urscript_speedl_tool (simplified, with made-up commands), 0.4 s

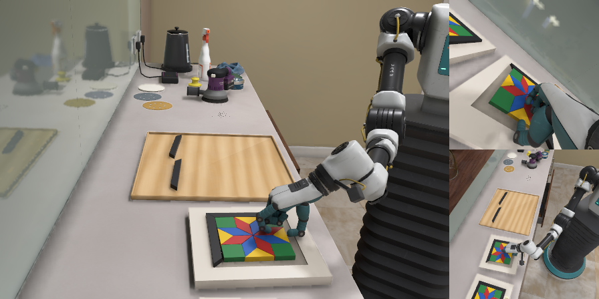R 146 523 790, -18 98 -1, -98 -18 -11, 21, tips 17 22 106, 17 72 108, 7 44 73, -10 41 65, -21 39 59. Base. Camera 548, 2 38 92, 100 -6 0

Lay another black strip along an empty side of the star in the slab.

speedl(in_tool([-0.003, 0.008, -0.029, 0.00, 0.00, 0.00]), a=5)
rq_move(197)
set_thumb([0.000, 0.000, 0.000])
set_index([0.000, 0.000, 0.000])
set_middle([0.000, 0.000, 0.000])
set_ring([0.000, 0.000, 0.004])
set_little([0.000, 0.000, 0.000])
set_base([0.000, 0.000, 0.000])
